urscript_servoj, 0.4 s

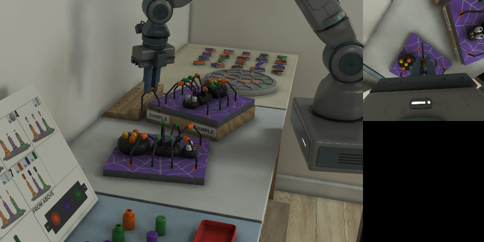R joints 0 32 12 96 -15 51 70, 598 65 970, 6 -8 -100, -78 -63 0, 12. Torso joints 520. Base. Camera 465 1450 1419, 3 -93 -36, -100 -5 5
servoj([0.0040, 0.5571, 0.2159, 1.6723, -0.2544, 0.8950, 1.2290])
rq_move(226)
set_torso([0.520])
set_base([0.000, 0.000, 0.0000])

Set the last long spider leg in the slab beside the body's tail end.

servoj([-0.0929, 0.6308, 0.2055, 1.6928, -0.2874, 0.8133, 1.4281])
rq_move(254)
set_base([0.000, 0.000, 0.0003])
